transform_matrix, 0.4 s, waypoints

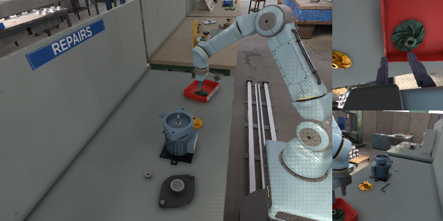R 516 -296 84, 1 1 -100, -13 -99 -1, 38. Camera 388 629 648, 26 -75 -61, -96 -29 -6
matrix: 0.992 -0.127 0.011 0.516 -0.127 -0.992 0.006 -0.296 0.010 -0.007 -1.000 0.084; gripper: 0.038

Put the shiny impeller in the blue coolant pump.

matrix: 0.830 0.557 0.006 0.502 0.557 -0.830 0.010 -0.205 0.011 -0.005 -1.000 0.102
